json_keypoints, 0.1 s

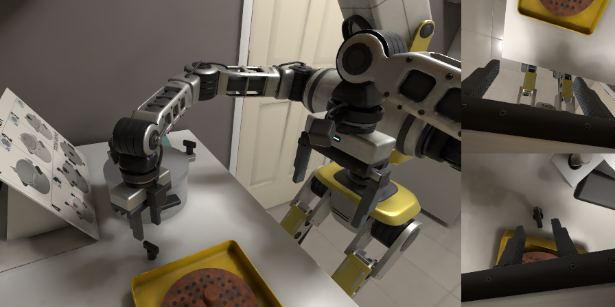R 552 -96 92, 0 0 -100, -86 -51 1, 40. L 320 130 254, 0 0 -100, 0 -100 0, 110. Base. Camera 638 317 501, -49 -72 -49, -85 52 7
{"right": {"points": [553.1, -95.7, 212.3, 578.2, -81.1, 92.1, 526.7, -111.4, 92.4]}, "left": {"points": [319.6, 129.9, 374.4, 319.9, 65.0, 254.4, 319.9, 195.0, 254.4]}, "base": [0.0, 0.0, 0.000]}

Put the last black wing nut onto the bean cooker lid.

{"right": {"points": [553.0, -93.1, 187.3, 578.5, -78.1, 67.2, 527.2, -108.8, 67.3]}, "left": {"points": [319.7, 130.0, 374.3, 319.9, 65.0, 254.3, 319.9, 195.0, 254.3]}, "base": [0.1, 0.0, 0.000]}
